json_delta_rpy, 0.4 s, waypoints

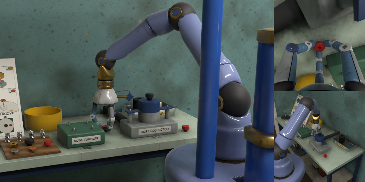R 493 258 21, 0 0 -100, -64 77 0, 22, tips 0 -19 146, 17 10 146, -15 8 146. Base. Camera -1069 747 521, 91 -36 -22, -36 -93 1

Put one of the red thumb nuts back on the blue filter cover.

{"arm": {"position": {"x": -1.0, "y": -0.5, "z": 30.5}, "rotation": {"roll": 0.0, "pitch": 0.0, "yaw": 0.3}, "grip": 0.05, "thumb": {"thumb_x": 0.0, "thumb_y": 6.0, "thumb_z": -2.2}, "index": {"index_x": -8.1, "index_y": -4.7, "index_z": -3.6}, "middle": {"middle_x": 8.4, "middle_y": -4.3, "middle_z": -3.9}}, "base": {"forward": 0.2, "left": 0.0, "turn_left": 0.0}}
